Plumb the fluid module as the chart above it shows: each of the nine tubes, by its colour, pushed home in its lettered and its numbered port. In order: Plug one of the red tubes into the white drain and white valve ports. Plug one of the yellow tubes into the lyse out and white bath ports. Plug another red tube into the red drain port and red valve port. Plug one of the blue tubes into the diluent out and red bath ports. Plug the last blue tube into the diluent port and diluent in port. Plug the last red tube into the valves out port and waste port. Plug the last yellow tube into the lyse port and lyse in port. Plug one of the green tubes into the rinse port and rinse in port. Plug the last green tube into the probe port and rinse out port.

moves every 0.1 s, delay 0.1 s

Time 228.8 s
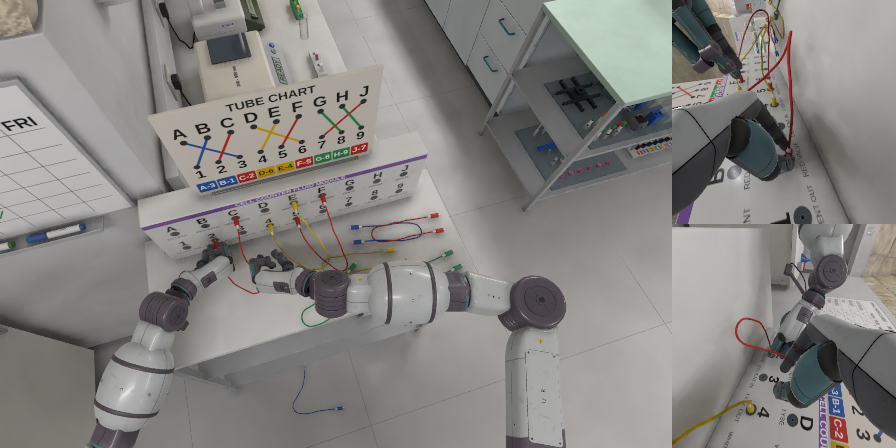C564 R456747349472550582404494471008t521538653i523578655m509555592e608720307 L413763362477546586404505472002t522458653i525427656m509444579e374753202

L503505490510500503500t500505500i500495500m500500501e495505483
L503506491509500503500t500504500i499495499m500501506
L501504494506500502500i499497499m500502509
L501502498t500499500i499499499m500502509
Lt500499500i499501500m500500507
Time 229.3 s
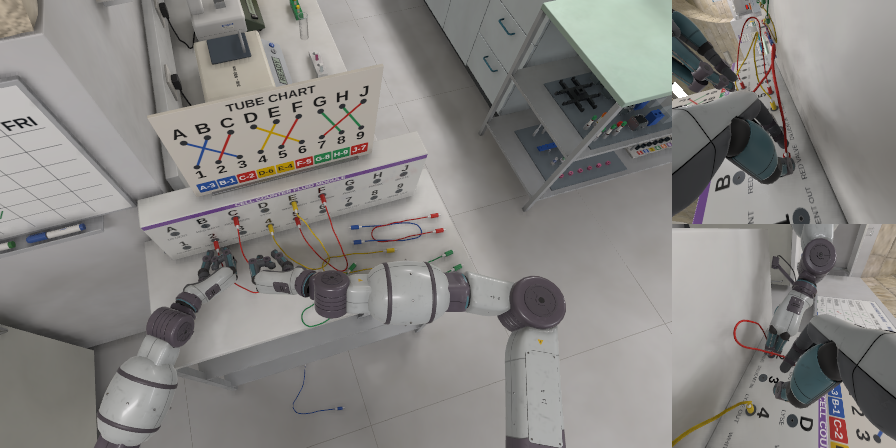C564 R456747349472550582404494471008t521538653i523578655m509555592e608720307 L414765358475534591404505472007t522462653i525422655m509446586e372755195

Lm500499505
Lt500499500m500499504
Lt500495500i500504500
L500501500i501506500
Lt500495500
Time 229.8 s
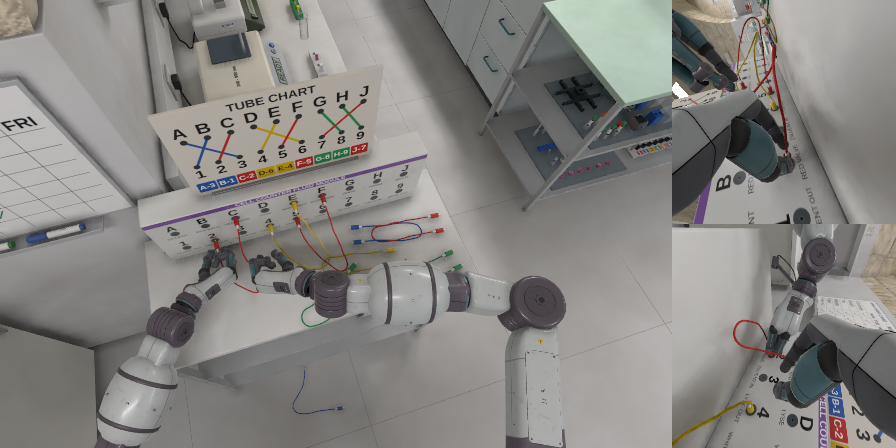C564 R456747349472550582404494471008t521538653i523578655m509555592e608720307 L414765358475534591404505472001t522457653i524426655m509445593e372755195

Lt500496500i501506500
Lt499496500i500506500
L500500501t499496500i500506500
L500499502t500497499i500504499
L499499503t501492498i502509497m500500498
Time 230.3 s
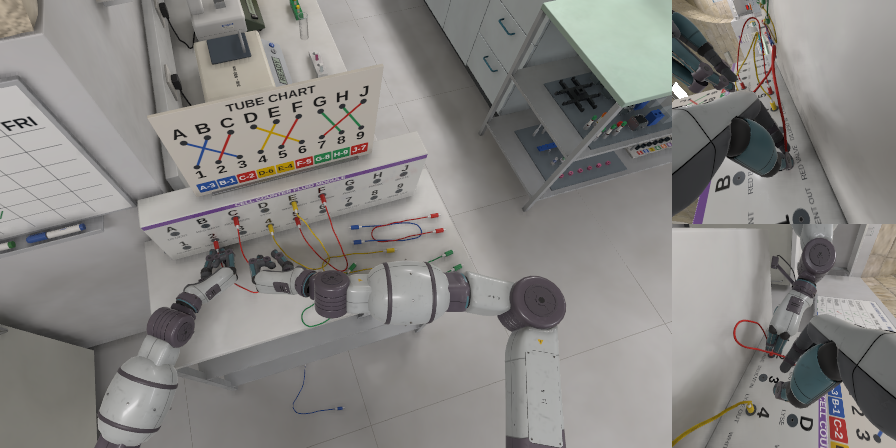C564 R456747349472550582404494471008t521538653i523578655m509555592e608720307 L414765358476534591404505472000t521454654i524431656m509445593e372755195

L498498504t501487496i502513495m500501496
L498498505t501487496i502514495
L497498507m500500496
L497499508i502513496m500500496
L496500508m500500496
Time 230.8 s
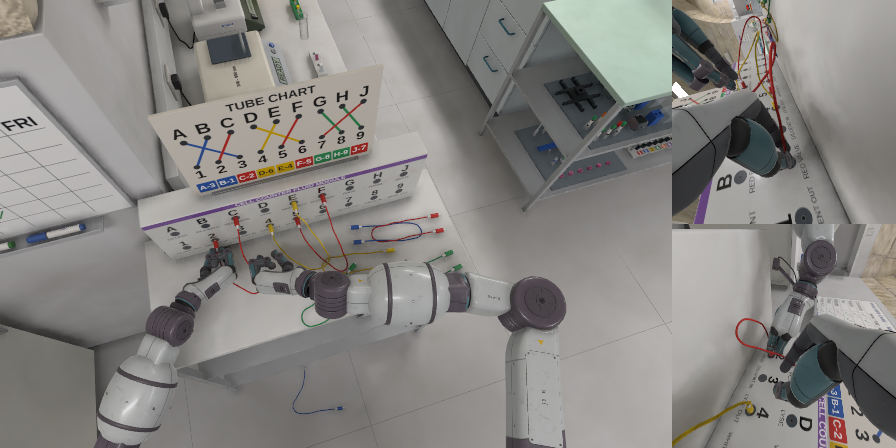C564 R456747349472550582404494471008t521538653i523578655m509555592e608720306 L414764359476534591404505473000t522453653i525432655m509446587e373755196

Lm500500496
hold
L497501508m500500496
hold
L496503509m500500497
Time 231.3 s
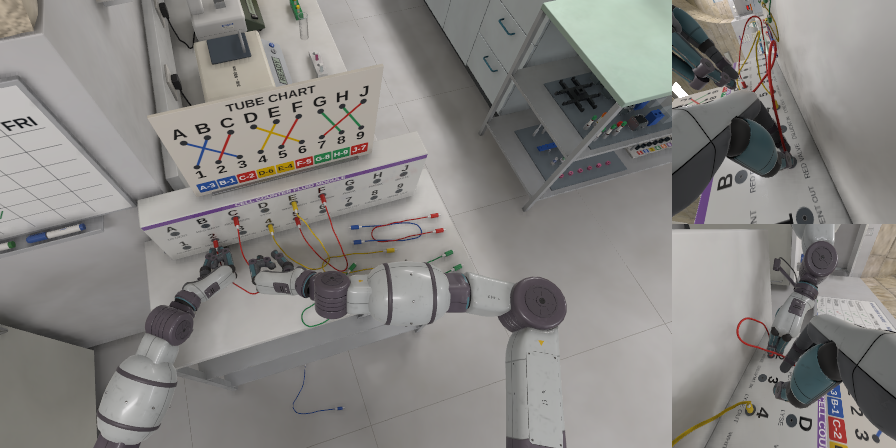C564 R456747349472550582404494471008t521538653i523578655m509555592e608720307 L414763359476534591404505473000t522453653i525432656m509446582e373755196

L495504510m500499497
L494504511t500490497i502511496
L494503512t500492498i501508497m500499501
L496503510
L495503511m500500504
